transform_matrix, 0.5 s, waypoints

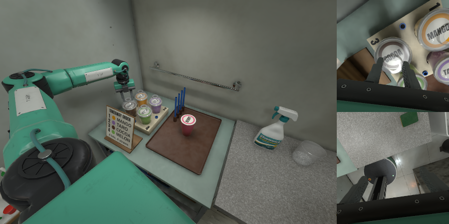R 489 -307 450, 0 0 -100, 0 -100 0, 110. L 479 692 182, 0 0 -100, 87 -49 0, 40. Base. Head 40 42. Camera 118 56 691, 57 48 -67, 64 -77 0
right matrix: 1.000 0.000 -0.002 0.489 0.000 -1.000 0.000 -0.307 -0.002 0.000 -1.000 0.450; gripper: 0.110
left matrix: 0.493 0.870 0.002 0.479 0.870 -0.493 -0.002 0.692 -0.001 0.003 -1.000 0.182; gripper: 0.040
base: 0.000 0.000 0.000
head: 0.700 0.733

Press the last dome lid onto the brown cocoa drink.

right matrix: 1.000 0.000 -0.003 0.488 0.000 -1.000 0.000 -0.308 -0.003 0.000 -1.000 0.450
left matrix: 0.494 0.870 0.003 0.479 0.870 -0.494 -0.002 0.690 0.000 0.003 -1.000 0.161; gripper: 0.036
